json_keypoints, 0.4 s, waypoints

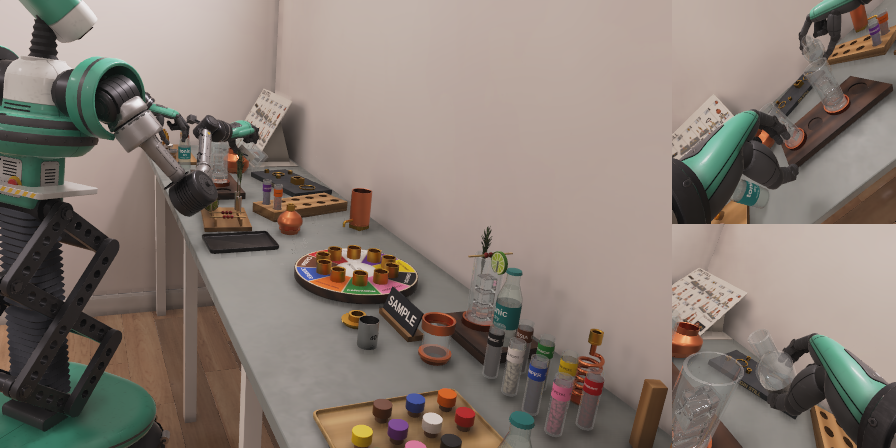R 626 -240 165, 65 -1 -76, 73 -28 63, 48, tips 15 13 124, 24 76 125, 7 76 125, -10 43 56, -22 42 51. L 633 53 144, 14 -22 -97, -55 79 -26, 40, tips 15 -19 124, 24 -75 125, 6 -75 125, -10 -40 66, -21 -39 60. Base. Camera -1133 -1315 568, 88 37 -30, 41 -91 7
{"right": {"points": [548.0, -239.2, 256.3, 601.1, -230.2, 143.8, 650.9, -249.5, 186.6], "thumb": [15.5, 12.7, 124.4], "index": [23.8, 76.2, 125.1], "middle": [6.6, 76.1, 124.8], "ring": [-10.2, 43.4, 55.8], "little": [-22.1, 42.3, 50.8]}, "left": {"points": [615.8, 79.2, 259.9, 616.0, 76.7, 136.2, 649.1, 28.8, 151.8], "thumb": [15.2, -19.4, 124.0], "index": [23.8, -74.6, 125.4], "middle": [6.4, -74.7, 125.5], "ring": [-9.9, -40.3, 66.3], "little": [-21.2, -38.9, 60.0]}, "base": [0.0, 0.0, 0.000]}

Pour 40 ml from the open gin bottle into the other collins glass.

{"right": {"points": [545.6, -236.8, 257.0, 605.6, -235.9, 149.5, 644.5, -249.2, 184.8], "thumb": [16.2, 44.0, 117.4], "index": [22.5, 64.1, 123.1], "middle": [6.6, 60.5, 119.4], "ring": [-10.3, 43.7, 55.6], "little": [-21.7, 42.3, 50.7]}, "left": {"points": [614.7, 79.4, 260.2, 615.0, 76.8, 136.5, 647.9, 29.2, 152.2], "thumb": [14.8, -18.7, 124.1], "index": [23.8, -74.3, 125.4], "middle": [6.4, -74.4, 125.1], "little": [-20.5, -39.0, 59.3]}, "base": [0.0, 0.1, 0.000]}
